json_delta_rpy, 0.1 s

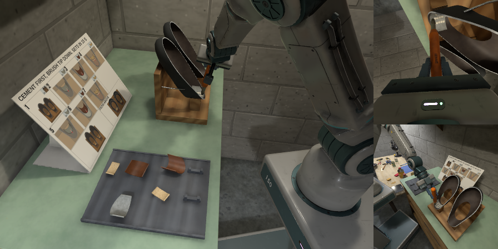R 245 -476 217, -12 -71 -69, 94 -31 16, 25. Camera 501 311 665, -17 -73 -66, -98 19 4

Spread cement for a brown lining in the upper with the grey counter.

{"arm": {"position": {"x": -0.3, "y": -0.3, "z": 0.6}, "grip": 0.00}}
